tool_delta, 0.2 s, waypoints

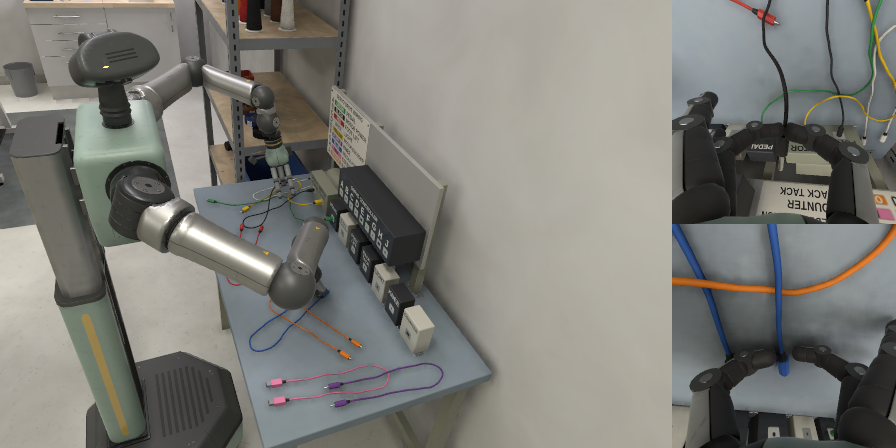R -10 1019 1045, 6 97 25, -87 -8 49, 15, tips 0 -17 128, 23 103 129, 0 16 131, -23 103 129. L -121 855 1408, 23 97 -4, -21 9 97, 0, tips 0 10 129, 23 -78 145, 0 -7 131, -23 -77 145. Base. Camera 1020, 4 59 81, 100 -8 0

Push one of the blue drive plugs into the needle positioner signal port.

R500501499500500500501t500499501i500500500m500500500r500500500 L500500500500500500500t500487491m500521484 B500500500
